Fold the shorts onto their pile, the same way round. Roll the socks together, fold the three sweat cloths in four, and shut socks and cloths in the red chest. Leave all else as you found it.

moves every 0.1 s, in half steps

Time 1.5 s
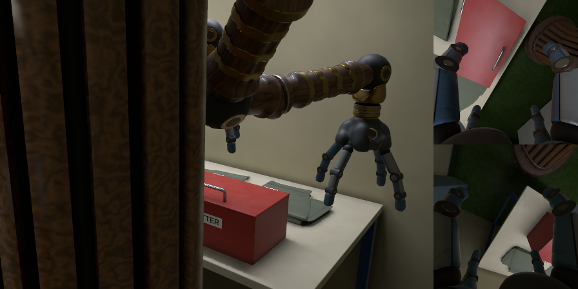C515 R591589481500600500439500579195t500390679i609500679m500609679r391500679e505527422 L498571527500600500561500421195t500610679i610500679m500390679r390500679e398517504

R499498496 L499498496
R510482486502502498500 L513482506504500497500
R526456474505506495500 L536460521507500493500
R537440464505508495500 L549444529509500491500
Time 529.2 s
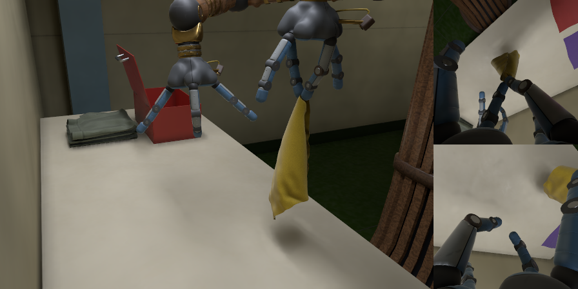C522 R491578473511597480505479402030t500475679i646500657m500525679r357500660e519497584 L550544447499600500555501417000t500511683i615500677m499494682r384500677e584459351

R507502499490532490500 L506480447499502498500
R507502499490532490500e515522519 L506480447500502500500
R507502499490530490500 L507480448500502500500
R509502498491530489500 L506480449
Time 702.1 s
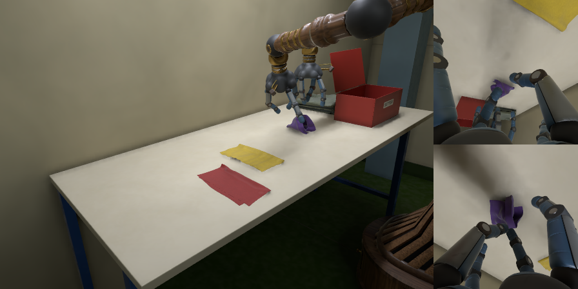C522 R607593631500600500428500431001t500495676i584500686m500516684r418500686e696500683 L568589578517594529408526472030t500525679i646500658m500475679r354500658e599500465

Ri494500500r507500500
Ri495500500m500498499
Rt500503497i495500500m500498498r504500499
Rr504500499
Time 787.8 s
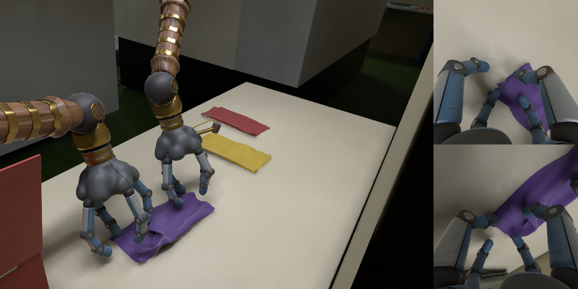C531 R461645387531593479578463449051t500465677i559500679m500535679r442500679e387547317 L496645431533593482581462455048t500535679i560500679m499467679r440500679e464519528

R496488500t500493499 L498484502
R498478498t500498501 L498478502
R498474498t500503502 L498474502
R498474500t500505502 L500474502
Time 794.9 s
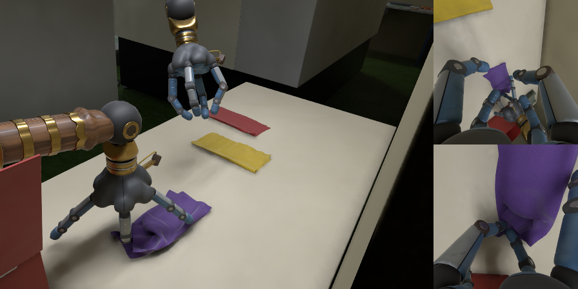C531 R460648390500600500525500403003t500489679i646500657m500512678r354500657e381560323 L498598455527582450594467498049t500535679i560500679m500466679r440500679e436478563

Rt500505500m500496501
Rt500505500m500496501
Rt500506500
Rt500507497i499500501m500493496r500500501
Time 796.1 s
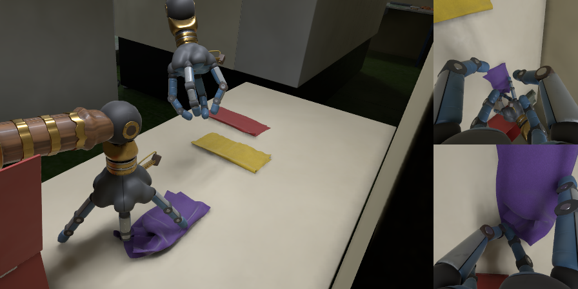C531 R460648390500600500525500403000t500495680i632500669m501506679r369500670e381560323 L498598455527582450594467498049t500535679i560500679m500466679r440500679e436478563

Rt500523484i496500502r502500501
Ri495500503r504500502
Ri495500503r505500503
Ri494500503
Rr505500502
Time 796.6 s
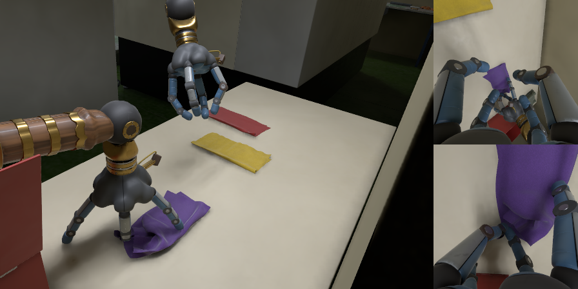C531 R460648390500600500525500403000t500494680i623500674m501507679r377500674e381560323 L498598455527582450594467498049t500535679i560500679m500466679r440500679e436478563

Rr502500501
Ri497500501r502500501
Ri496500501r503500501
Rr503500501
Ri497500501
Rr503500501
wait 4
R498496498
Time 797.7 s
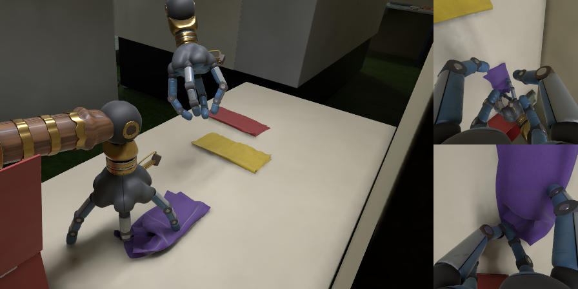C531 R460648390500600500525500403000t500494680i615500677m501507679r385500677e381560323 L498598455527582450594467498049t500535679i560500679m500466679r440500679e436478563

R500486498e510488499
R502478500
R500474502
R500474502
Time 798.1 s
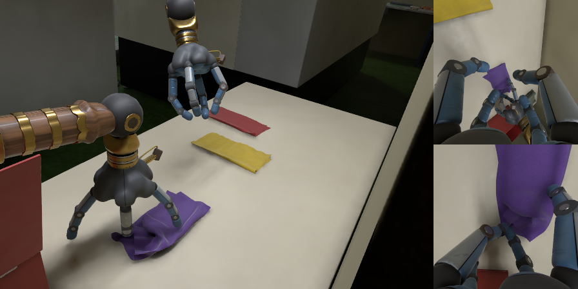C531 R461644390500600500525500403000t500494680i615500677m501507679r385500677e383558322 L498598455527582450594467498049t500535679i560500679m500466679r440500679e436478563

R502474500
R506468499
R508462501
R510460503
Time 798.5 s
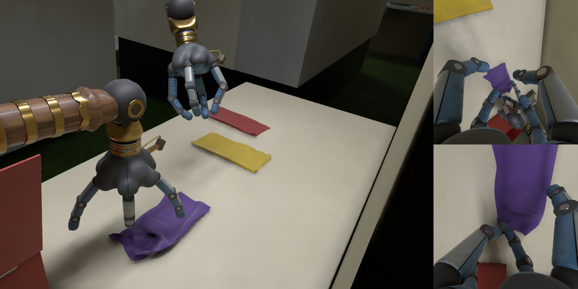C531 R463636390500600500525500403000t500494680i615500677m501507679r385500677e384555322 L498598455527582450594467498049t500535679i560500679m500466679r440500679e436478563

R511460505e519476504
R510458503t500507495i506500498m499489494r495500498e521474504
R510458503t500506496i504500499m499491495r496500498e519478504
R510460503t500505496i498500501m499493496r502500501e517480506
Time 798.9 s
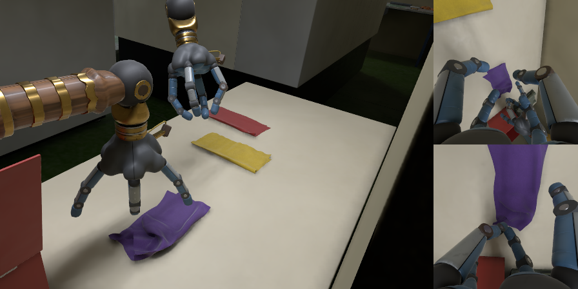C531 R466628391500600500525500403000t500492680i620500676m501507679r381500676e387551322 L498598455527582450594467498049t500535679i560500679m500466679r440500679e436478563

R510462503t500504497i496500502m499495497r504500502
R504476500t500502497i505500497m500499498r494500497
R498492500t500503497i513500493m500498497r487500493
Ri514500492m500497497r486500492
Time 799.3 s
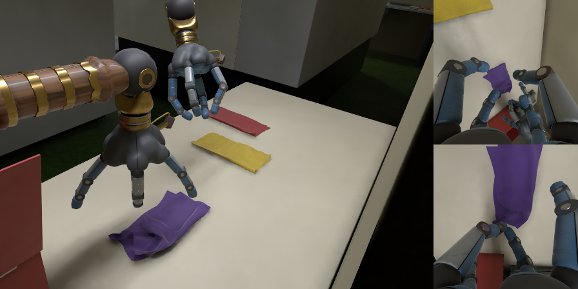C531 R467624392500600500525500403000t500491679i624500673m501508678r376500673e389548322 L498598455527582450594467498049t500535679i560500679m500466679r440500679e436478563

Rr491500495
R498500498m499497499r495500497
R494506497t500495500i506500496m499505500r494500496
R489510495t500483501i511500492m500520502r489500492
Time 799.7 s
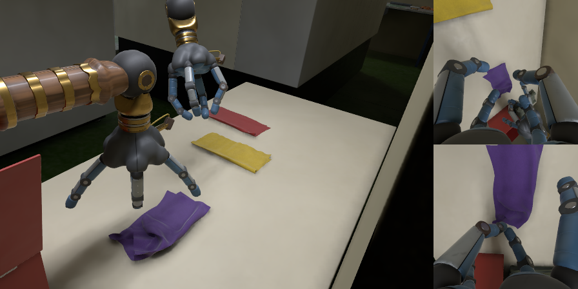C531 R466625391500600500525500403000t500489678i632500668m500509678r367500668e389548322 L498598455527582450594467498049t500535679i560500679m500466679r440500679e436478563

R489512493t500474501i514500489m500526502r487500490
R489512493t500479500m500526501r489500491
R489512493t500485499i507500495
R489512493t500494500m500508500
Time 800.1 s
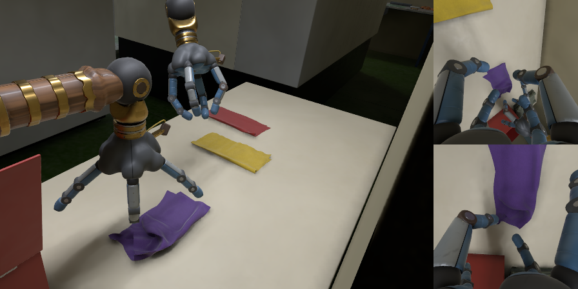C531 R465628390500600500525500403052t500464679i646500658m500536679r355500658e387551321 L498598455527582450594467498049t500535679i560500679m500466679r440500679e436478563

R489512493t500497500
R487512493m499500500
R487512493t500501500m500499500r499500500
R487512493
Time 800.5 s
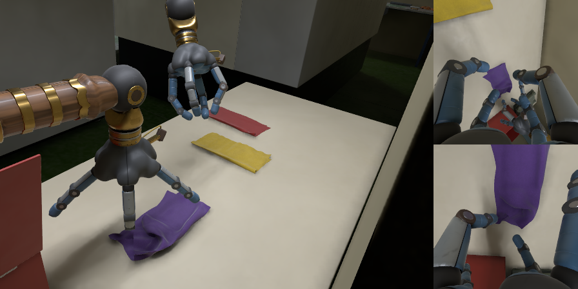C531 R463631388500600500525500403054t500463679i646500658m500537679r353500657e385553320 L498598455527582450594467498049t500535679i560500679m500466679r440500679e436478563

R489512493t500501500e498500496
R489510493t500501500
R491510493
R489512495
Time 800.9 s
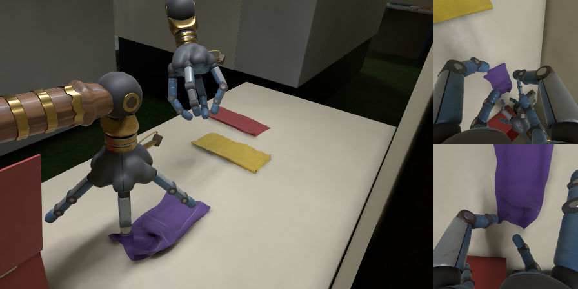C531 R461634387500600500525500403052t500464679i646500658m500536679r354500657e383553318 L498598455527582450594467498049t500535679i560500679m500466679r440500679e436478563

R491506495
hold
hold
R498498500
R498500500500498500500t500503500m500497500
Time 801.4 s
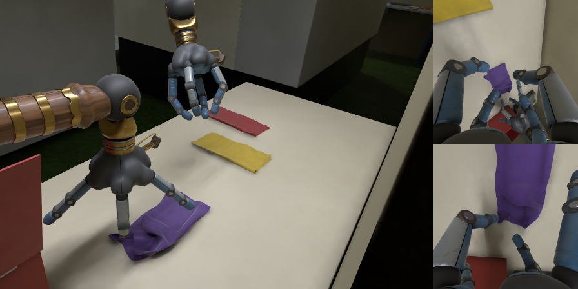C531 R460634387500600500525500403052t500464679i646500658m500536679r354500657e382554318 L498598455527582450594467498049t500535679i560500679m500466679r440500679e436478563

R496506500500488500500t500503499m500495499r501500501
R496512498500476500500t500509496i497500503m500486494r503500503
R496514498500470500500t500502499i500500499m500497499r501500500
R494514499500468500500t500506498i498500502m500492497r502500502
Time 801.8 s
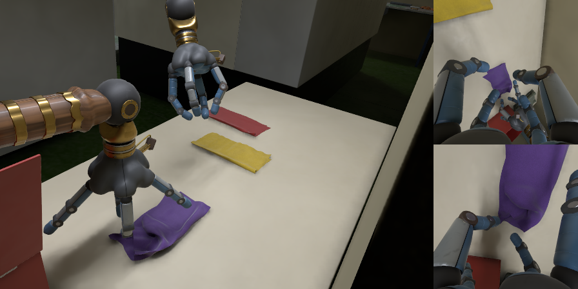C531 R460637387499600500540500408036t500471676i644500659m500527676r356500659e383554318 L498598455527582450594467498049t500535679i560500679m500466679r440500679e436478563

R494514501500470500500t500496502i502500498m500506503r498500498e506492501
R494514499500470500500t500497502e506490499
R494514499502470500500e504494500
R494516501502470500500i502500498r498500498e504496502
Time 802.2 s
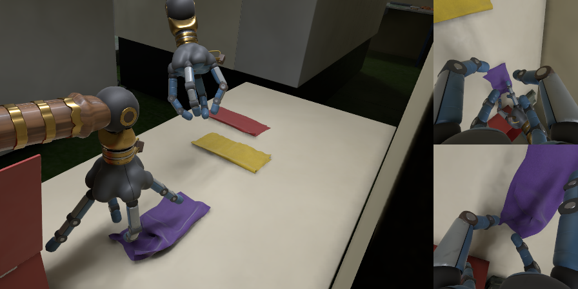C531 R459640387499600500561500421044t500468679i644500660m500532678r356500660e383552318 L498598455527582450594467498049t500535679i560500679m500466679r440500679e436478563

R496516498500470498500
R496514498500472498500
R496514498500484500500
R496514500
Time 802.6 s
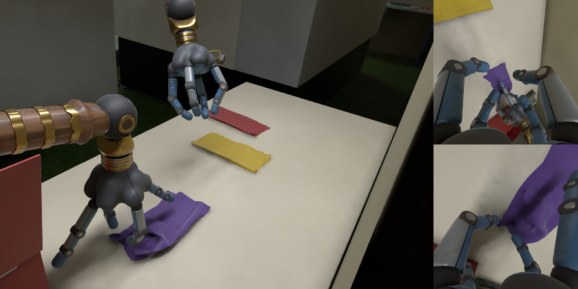C531 R459644387500600500575500434045t500467679i644500660m500532678r357500660e383552318 L498598455527582450594467498049t500535679i560500679m500466679r440500679e436478563

R496514500
R498514500500500500500
R496514500
R496512498
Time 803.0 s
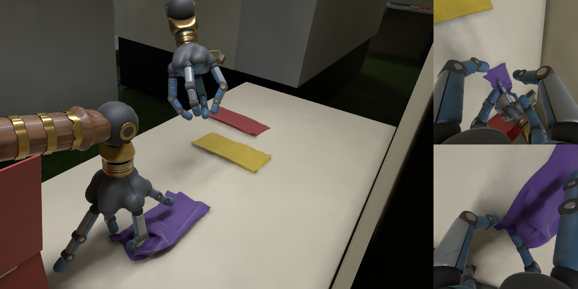C531 R459648387499600500575500434045t500467679i644500660m500532678r357500660e383554319 L498598455527582450594467498049t500535679i560500679m500466679r440500679e436478563

R498508498
hold
Rm500501501
hold
Rt500502500i502500498m500499501
